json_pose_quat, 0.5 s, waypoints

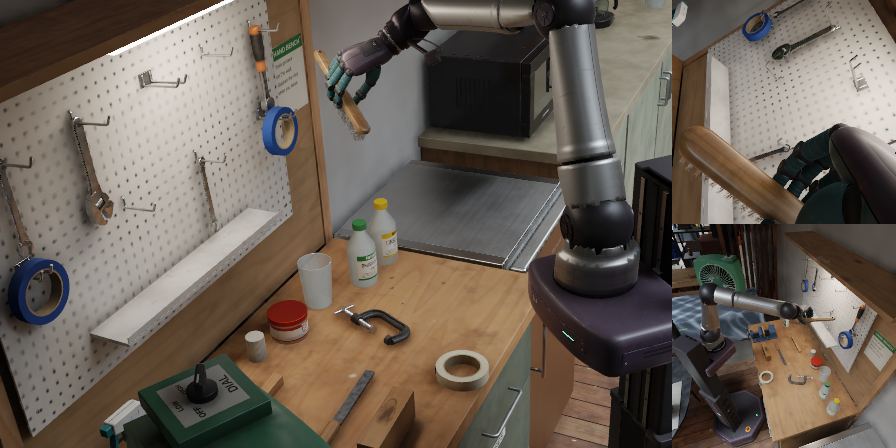R 335 -504 581, 32 -33 -89, 93 26 24, 23, tips 16 27 124, 22 66 125, 4 65 125, -13 63 122, -28 63 109. Camera 785 1158 1213, -21 -86 -47, -96 28 -9
{"arm": {"position": [0.335, -0.504, 0.581], "rotation": [0.236, 0.607, 0.758, -0.030], "gripper": 0.023, "thumb": [0.016, 0.027, 0.124], "index": [0.022, 0.066, 0.125], "middle": [0.004, 0.065, 0.125], "ring": [-0.013, 0.063, 0.122], "little": [-0.028, 0.063, 0.109]}}

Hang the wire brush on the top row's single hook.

{"arm": {"position": [0.406, -0.501, 0.640], "rotation": [0.262, 0.374, 0.883, -0.105], "gripper": 0.010, "thumb": [0.015, 0.067, 0.105], "index": [0.020, 0.043, 0.116], "middle": [0.004, 0.053, 0.121], "ring": [-0.012, 0.054, 0.119]}}
